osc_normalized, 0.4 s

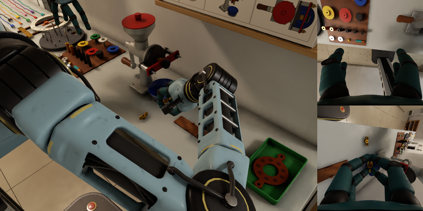R 399 -176 98, 7 73 -68, 6 68 74, 0, tips 19 -4 130, 19 5 130, -19 7 131, -19 -8 131. L 417 252 223, 0 0 -100, 0 -100 0, 112, tips 19 66 131, 19 -66 131, -19 -66 131, -19 66 131. Base. Camera -2 -539 595, 52 51 -69, 64 -76 -8

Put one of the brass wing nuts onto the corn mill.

[0.070, 0.065, 0.137, 0.452, -0.044, -0.003, 1.00, 0.000, 0.000, 0.000, 0.000, 0.000, 0.000, 0.000, 0.000, 0.000, 0.000, 0.000, 0.000, 0.000, 0.000, 0.000, 0.000, 0.000, 0.000, -1.00, 0.000, 0.000, 0.000, 0.000, 0.000, 0.000, 0.000, 0.000, 0.000, 0.000, 0.000, 0.000, 0.000, 0.000, 0.000]
